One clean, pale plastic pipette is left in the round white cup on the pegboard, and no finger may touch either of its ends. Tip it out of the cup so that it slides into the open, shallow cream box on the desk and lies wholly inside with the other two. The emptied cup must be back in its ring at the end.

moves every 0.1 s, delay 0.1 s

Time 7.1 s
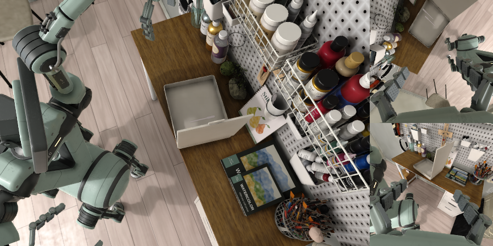C571 R437668246552550569575512435116e383713170 L483642376500600500458500409116e419622338

hold
L504502500500502499500
L511504500499505497500e507502497
L520508500498509495500e513504494
L528513499497512492500e512504495
L533517497496512489500e506502498
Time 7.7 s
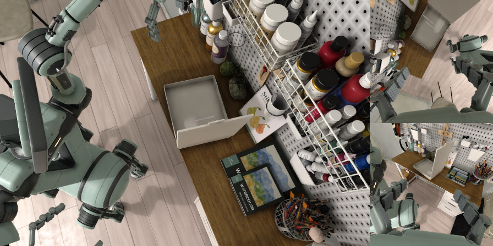C571 R437668246552550569575512435116e383713170 L490645376506600498449501414116e422623336

L535520496495511486500e505502495
L536522494494509485500e505503491
L537523491494506484500e507504488
L536524489493504483500e508506484
L534525488492502483500e512509480
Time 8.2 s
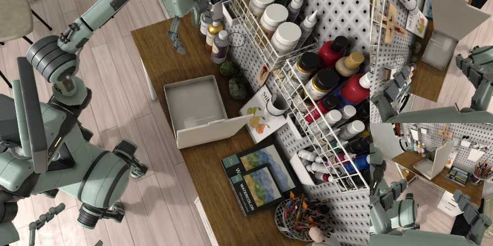C571 R437668246552550569575512435116e383713170 L509657372530594484436508424116e426625333

L532525488491499484500e511509481
L531524488491498484460
L529524487491497484460
L528523486490496485460
L527523485489496485500
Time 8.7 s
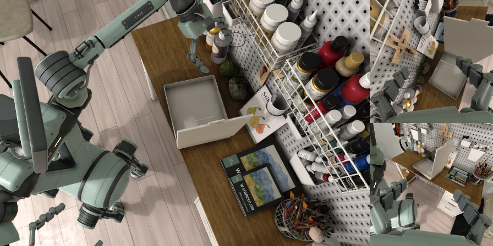C571 R437668246552550569575512435116e383713170 L527671365557577471441513420116e430628325

L526523485489495485500
L525522485489494486462e499499502
L524521484489494487500
L523521484489494487500e509504498
L523521484489494486500e517510491
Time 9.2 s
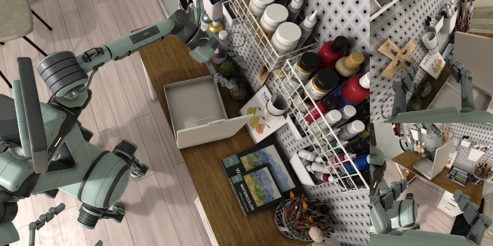C571 R437668246552550569575512435116e383713170 L541683357578552464453510413076e431628326

L523520483490494486500e519511492
L523519484490494487500e519511495
L522517484489494487500
L523515483490493487500
L520512485492494489500
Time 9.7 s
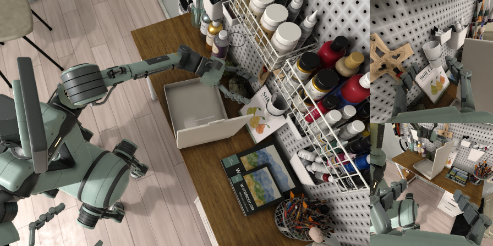C571 R437668246552550569575512435116e383713170 L554693348591523466465503406074e441634322

L514507489495495491500
L508502494497497495500
L503500497499499498500
hold
hold
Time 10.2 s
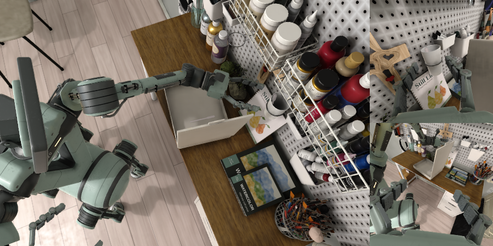C571 R437668246552550569575512435116e383713170 L559696344595510471471500404074e448640318

L501500499
L507501497
L515502495
L521504493
L523504492
L522503492
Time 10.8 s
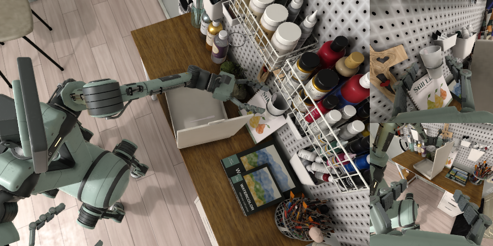C571 R437668246552550569575512435116e383713170 L565697342595510471471500404074e451643317

L520503493
L516502495
L512502497
L506501498
L502500499
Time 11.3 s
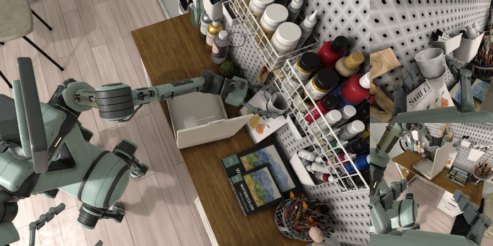C571 R437668246552550569575512435116e383713170 L575699339595510471471500404074e456647317

hold
L499500500500501500485
hold
L500500501
Le499497503
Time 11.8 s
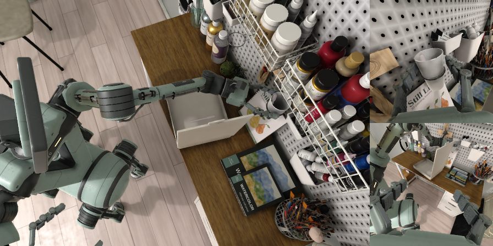C571 R437668246552550569575512435116e383713170 L576699339595510470470500405074e457648318

hold
hold
hold
L500500500500500500493
L500500500500500500504
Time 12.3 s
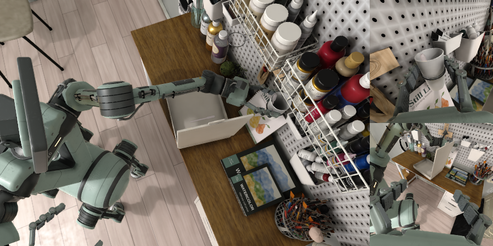C571 R437668246552550569575512435116e383713170 L576699339595510471470500404063e457647319

hold
hold
hold
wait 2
L500492500
L500484500
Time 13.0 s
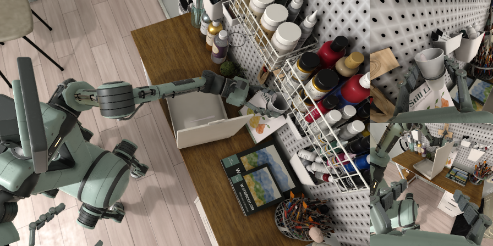C571 R437668246552550569575512435116e383713170 L576699339595510471470500404063e456646319

L500476500
L500472500
L500470499
L499469500
L492473503501500500500
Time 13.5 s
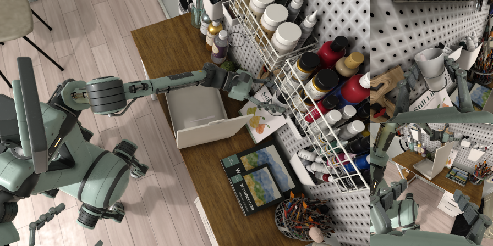C571 R437668246552550569575512435116e383713170 L576686339595510471470500404063e451642320

L484479505502500500500e481485504
L472489509505501500500
L462499513507502500500
L457506515509503500500
L456510517511504501500
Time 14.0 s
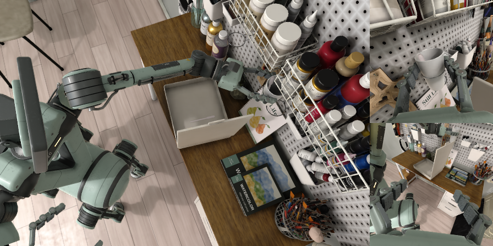C571 R437668246552550569575512435116e383713170 L564677343595512470469507405063e440634320

L456514518514505501500e483492502
L456517519516506500500e487493504
L459519519516507500500e493496504
L463521518517507500500e498497504
L467523517517507500500e502499505
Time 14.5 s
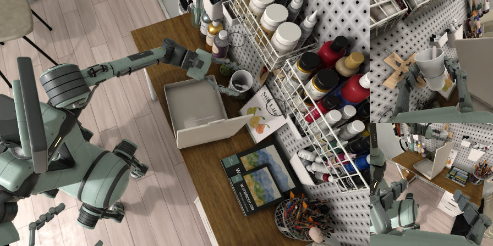C571 R437668246552550569575512435116e383713170 L538686354591522466460534415063e432630321

L470523516517508499500e505500506
L474524515517508499500e508501507
L477524514517508499500e511501508
L479525512517508499500e513502508
L481524511516509499500
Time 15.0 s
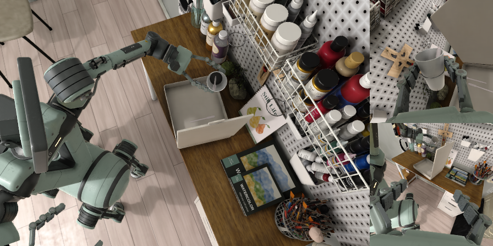C571 R437668246552550569575512435116e383713170 L524697361587531462451557434063e435631324

L483524511516509499500
L484525510516509499500
L486524509516509499500
L487524508515509499500
L488525507515510498500
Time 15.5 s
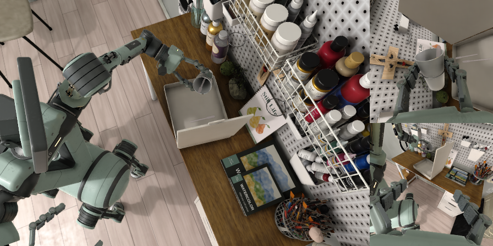C571 R437668246552550569575512435116e383713170 L514711367581542459444574464063e443633328

L489525508515510498500
L489525507515510498500e516508509
L490524506514510498500e515508508
L493520504512509499500e513508506
L495514503509506499500
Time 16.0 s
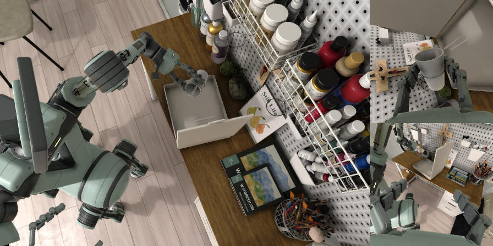C571 R437668246552550569575512435116e383713170 L508724371575550457443582497063e453638334

L497507501504503499500
L499502500501501500500
hold
hold
L501507500504502499500
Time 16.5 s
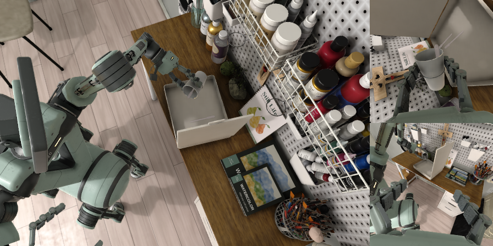C571 R437668246552550569575512435116e383713170 L507728372573553457444582507063e456640335

L501516499507504498500
L502523497511507496500
L502527496514509495500
L501528496514509495500
L501526496514510495500
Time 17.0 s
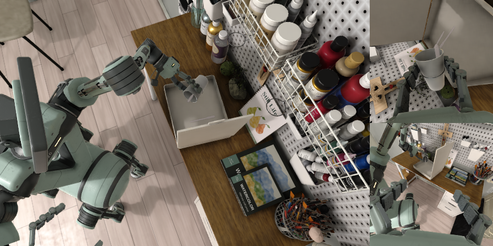C571 R437668246552550569575512435116e383713170 L508738371571556458450583526063e462646334

L500522496515510495500
L500518496515511494500
L499515496514511494500
L499513495513511494500
L498509495514511494500
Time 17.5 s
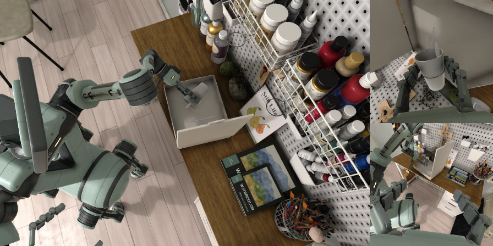C571 R437668246552550569575512435116e383713170 L508750368570560460468576557063e469655331

L498506496514511494500e502508491
L497505496513511494500
L497504497513511494500
L499502498513511493500
L501501499512511493500
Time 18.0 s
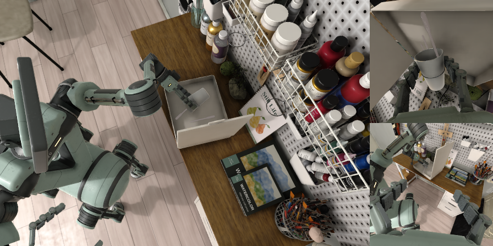C571 R437668246552550569575512435116e383713170 L506753366568562461493558581063e472662324

L505502503511511494500
L509501507509509495500
L512500509506506496500
L514499510504503497500
L515498512
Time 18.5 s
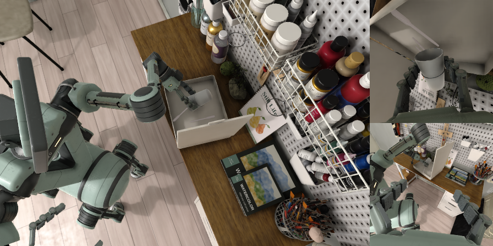C571 R437668246552550569575512435116e383713170 L510754368568562460512544589063e474666324

L516497513
L517493512499499500500
L516489512498498501500
L514488510498497501500e498492507
L511490508498497501500
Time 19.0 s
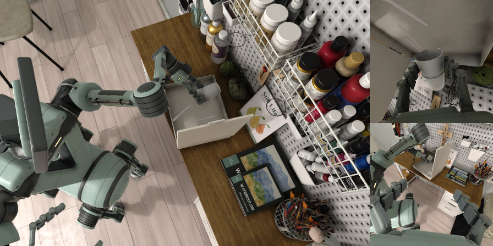C571 R437668246552550569575512435116e383713170 L519751375568562460512544589063e476666328

L506494504
hold
L500499500
hold
L500499500499500500500
